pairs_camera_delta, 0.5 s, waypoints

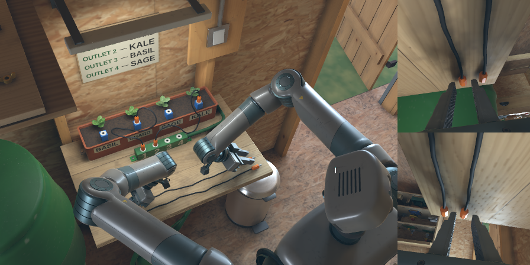R 188 96 1571, 63 14 76, -47 -72 52, 30. L -300 272 1395, -72 65 26, 46 72 -52, 30. Base. Camera 1314, 7 -61 -79

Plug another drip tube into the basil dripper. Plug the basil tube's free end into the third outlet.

R: position x=-1 y=+6 z=+8 rotation rx=+0.1 ry=+0.0 rz=+0.6 grip=-30 | L: position x=-1 y=+6 z=+8 rotation rx=+0.0 ry=-0.2 rz=-0.2 grip=-30 | base forward=+0 left=+0 turn_left=+0.0
